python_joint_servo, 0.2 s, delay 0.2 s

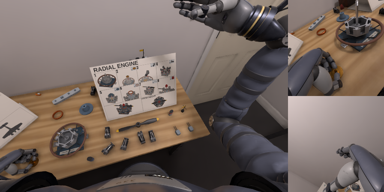R joints 42 13 9 127 76 -81 81, 454 -98 531, -11 99 5, 99 11 5, 96, tips 15 -12 123, 21 106 124, 4 106 125, -13 107 122, -28 104 102. L joints -34 19 61 100 78 -88 -47, 193 506 2, -3 -34 -94, -100 8 1, 4, tips 18 -32 107, 18 -58 109, 6 -43 75, -10 -40 66, -21 -39 59. Torso joints 745. Base. Head 0 54. Camera 123 0 626, 58 0 -81, 0 -100 0
right.servo_j([0.734, 0.223, 0.155, 2.217, 1.325, -1.406, 1.416])
right.gripper.move(0.096)
right.move_thumb(0.015, -0.012, 0.123)
right.move_index(0.021, 0.106, 0.124)
right.move_middle(0.004, 0.106, 0.125)
right.move_ring(-0.013, 0.107, 0.122)
right.move_little(-0.028, 0.104, 0.102)
left.servo_j([-0.587, 0.327, 1.072, 1.741, 1.366, -1.529, -0.822])
left.gripper.move(0.004)
left.move_thumb(0.018, -0.032, 0.107)
left.move_index(0.018, -0.058, 0.109)
left.move_middle(0.006, -0.043, 0.075)
left.move_ring(-0.010, -0.040, 0.066)
left.move_little(-0.021, -0.039, 0.059)
torso.move(0.745)
base.move(0.000, 0.000, 0.000)
head.move(0.000, 0.950)

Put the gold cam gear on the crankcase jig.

left.servo_j([-0.589, 0.329, 1.075, 1.746, 1.368, -1.532, -0.816])
left.gripper.move(0.000)
left.move_thumb(0.019, -0.036, 0.104)
left.move_index(0.019, -0.054, 0.106)
left.move_middle(0.006, -0.043, 0.070)
left.move_ring(-0.010, -0.040, 0.062)
left.move_little(-0.020, -0.039, 0.056)
head.move(0.002, 0.951)
